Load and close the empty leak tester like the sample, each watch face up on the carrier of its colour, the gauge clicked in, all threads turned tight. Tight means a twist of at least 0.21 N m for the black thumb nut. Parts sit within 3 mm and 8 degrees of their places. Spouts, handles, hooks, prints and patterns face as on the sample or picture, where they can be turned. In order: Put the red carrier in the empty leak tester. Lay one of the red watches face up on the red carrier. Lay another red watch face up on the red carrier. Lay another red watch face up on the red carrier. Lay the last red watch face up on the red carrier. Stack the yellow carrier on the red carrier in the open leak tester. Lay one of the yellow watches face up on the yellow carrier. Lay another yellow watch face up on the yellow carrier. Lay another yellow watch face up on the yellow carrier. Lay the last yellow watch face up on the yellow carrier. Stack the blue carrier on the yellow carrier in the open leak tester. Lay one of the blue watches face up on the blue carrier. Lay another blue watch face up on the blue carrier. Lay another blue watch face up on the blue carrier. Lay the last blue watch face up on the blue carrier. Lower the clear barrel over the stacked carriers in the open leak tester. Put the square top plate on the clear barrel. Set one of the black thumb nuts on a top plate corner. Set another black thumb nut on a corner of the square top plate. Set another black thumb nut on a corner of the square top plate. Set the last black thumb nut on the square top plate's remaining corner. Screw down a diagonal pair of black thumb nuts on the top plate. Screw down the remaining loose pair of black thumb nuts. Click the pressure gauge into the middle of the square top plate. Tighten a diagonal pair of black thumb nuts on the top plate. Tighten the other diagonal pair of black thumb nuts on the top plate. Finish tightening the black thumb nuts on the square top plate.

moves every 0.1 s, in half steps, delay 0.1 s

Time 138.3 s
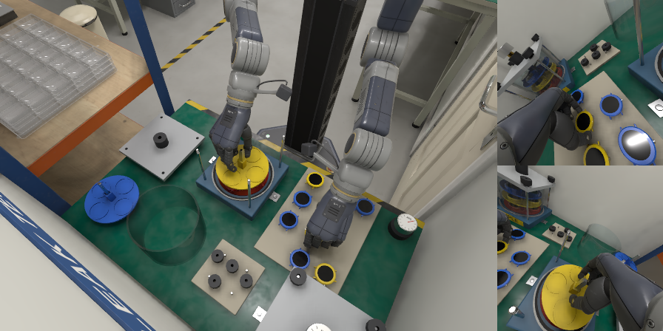C557 R492650351515598488440500420021t515521625i515572626m506544574r490540566l479539559e492613457 L535667311500600500553500585025t515482624i515427625m506456571r490459563l479461557e578614405

R499474502 Li501515497m500500497l500500498
R499464502 Lm500500497r500500497l500500498
R499442502 L499484502
R498424504 L498468504m500500497r500499497l500499498
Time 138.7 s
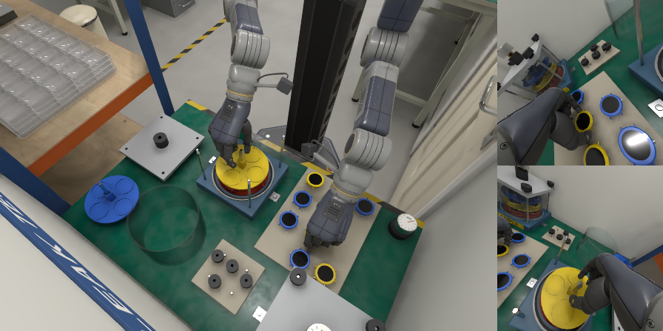C557 R492645352515598488439500420021t515521625i515572626m506544574r490540566l479540559e492613456 L535667311500600500553500585025t515481624i515427625m506456568r490459560l479460555e578614405

R486420507 L490450517500494500500
R467428511502500501500 L478440536500486500500m500500497r500499498l500499498
R435458519503498503500 L464436552500478500500
R410488526503498503500 L457436562500472500500
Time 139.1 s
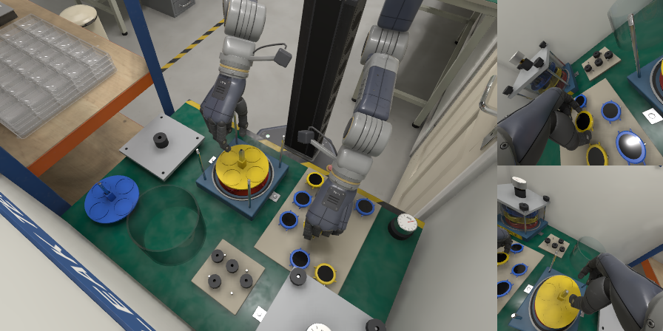C557 R489629352515598489439500420021t515521625i515572626m506544574r490540566l479540559e492612451 L533658315500600500549500587025t515481624i514427625m506456565r490459557l478459552e578614407

R397502529503498503500 L454438565500470500500m500499499r499499499l500499499
R397504529503498503500 L454440565500470500500
R399506530503498503500 L454438565500470500500
R399506530503498503500 L456438564502470501500
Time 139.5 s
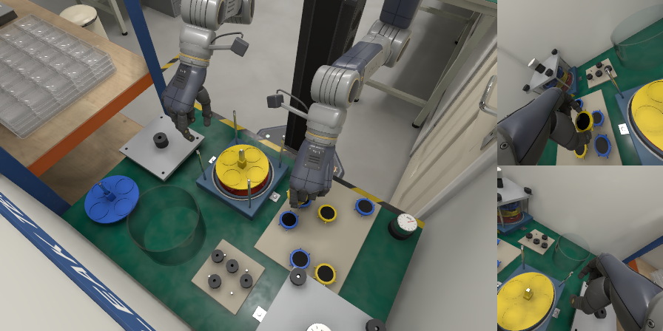C557 R467628358512599491441500419021t515521625i515572626m506544574r490540566l479540559e490612453 L523644328500600499529501596025t515481624i514427625m506455563r490458556l478458551e581614411

R400504528502498505500 L454442565502470501500
R398502527502498505500 L453446567502470501500
R400504528 L449456571501470498500
R405502526503500503500 L446470577501470498500
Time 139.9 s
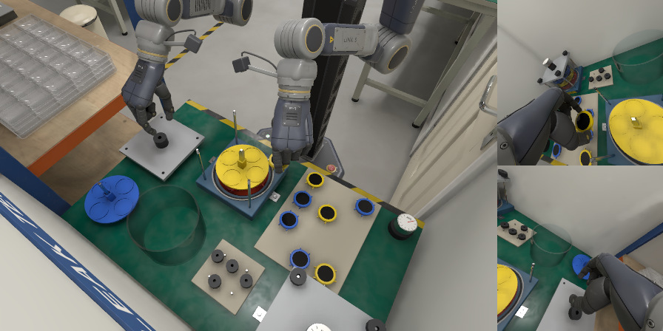C557 R445629364509599494442500418021t515521625i515572626m506544574r490540566l479540559e487612451 L513631342499600499507501600025t515481624i514427625m506455563r490458556l478458551e577614405

R424502523502498505500 L446488577502472501500
R446500518 L451506570502474501500
R469500510 L469526545503484499500
R487498505 L488536517503494499500
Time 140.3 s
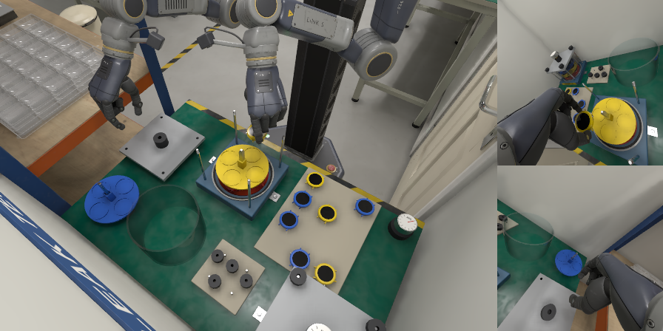C557 R427630368507600495443500418021t515521625i515572626m506544574r490540566l479540559e482610448 L501628358500600499485501599025t515481624i514427625m506455563r490458556l478458551e567612398

L501528503502498501500
L504512502
hold
R502500501
